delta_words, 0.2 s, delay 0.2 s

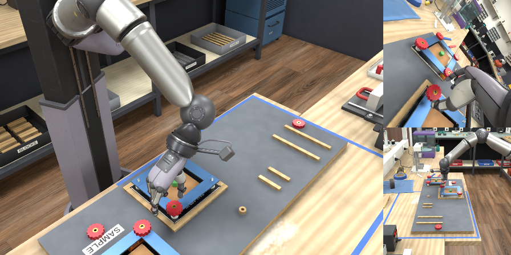R -50 588 501, 0 100 0, -73 0 -69, 37, tips 13 5 104, 13 73 106, 5 36 62, -9 34 55. Camera 660, 0 61 79, 100 0 0

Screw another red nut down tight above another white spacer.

R left 84 up 4 near 21 ccw 28 open 1t500500500i499500500m500500500r500500500
